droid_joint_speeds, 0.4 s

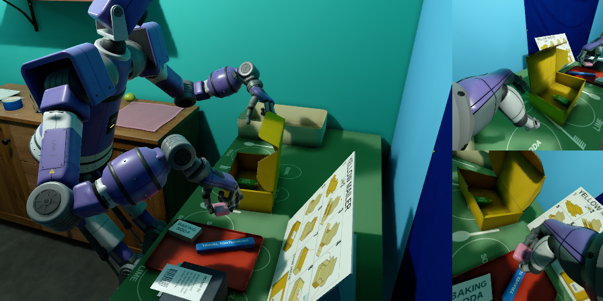R joints 44 51 -20 123 53 -73 7, 460 -202 873, 0 0 -100, 84 54 0, 35, tips 15 22 124, 24 72 125, 6 72 125, -10 42 56. L joints 38 43 10 100 88 -81 -14, 474 275 920, -10 -52 -85, -87 46 -18, 70, tips 15 -4 124, 24 -89 126, 7 -90 125, -10 -40 66. Torso joints 413. Base. Camera 679 -955 1461, -23 85 -47, 97 25 -2

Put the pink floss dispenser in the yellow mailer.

[0.36, -0.69, -0.54, 0.13, -0.88, -0.59, 0.75, 0.78, 0.000, 0.000, 0.000, 0.000, 0.000, 0.000, 0.000, 0.000, 0.000, 0.000, 0.000, 0.000, 0.00, 0.00, 0.00, 0.00, 0.00, 0.00, 0.00, 0.27, 0.000, 0.000, 0.000, 0.000, 0.000, 0.000, 0.000, 0.000, 0.000, 0.000, 0.000, 0.000, 0.000, 0.000, 0.000, 0.000]
